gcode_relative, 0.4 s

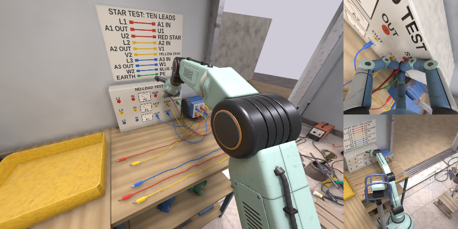R 714 -78 1056, 70 -2 -71, 33 -88 35, 7, tips 0 -13 133, 6 3 131, -11 8 133. Base. Head -24 30. Camera 100 173 1307, 79 -35 -51, -41 -91 0

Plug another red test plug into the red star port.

G91 G1 X1.9 Y-0.3 Z2.4 A-0.2 B-4.8 C0.9 S0.0
M100 (thumb) 0.0 5.6 -3.5
M100 (index) -7.7 -3.6 -4.9
M100 (middle) 8.8 -5.1 -6.4
